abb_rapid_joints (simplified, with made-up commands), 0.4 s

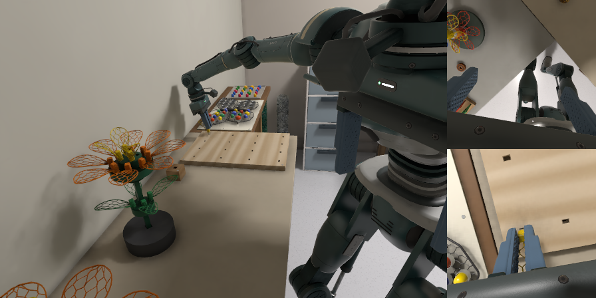R joints 74 74 -114 31 119 -80 -16, 272 -719 44, -21 13 -97, 53 85 0, 9. L joints -10 133 32 127 134 -77 48, 312 236 345, 0 0 -100, -1 -100 0, 110. Torso joints 435. Base. Camera 512 404 518, -23 -86 -46, -95 30 -9
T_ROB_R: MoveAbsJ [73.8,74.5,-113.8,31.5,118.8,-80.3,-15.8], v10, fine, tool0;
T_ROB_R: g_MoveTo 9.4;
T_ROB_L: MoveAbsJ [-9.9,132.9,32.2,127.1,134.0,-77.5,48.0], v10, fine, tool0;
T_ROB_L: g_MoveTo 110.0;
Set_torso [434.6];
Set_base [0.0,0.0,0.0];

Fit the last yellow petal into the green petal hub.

T_ROB_R: MoveAbsJ [95.7,86.2,-107.7,59.7,92.2,-92.8,-17.8], v300, fine, tool0;
T_ROB_R: g_MoveTo 6.7;
T_ROB_L: MoveAbsJ [-10.0,132.9,32.2,127.0,134.0,-77.5,48.0], v10, fine, tool0;
Set_base [-0.3,-0.1,0.0];
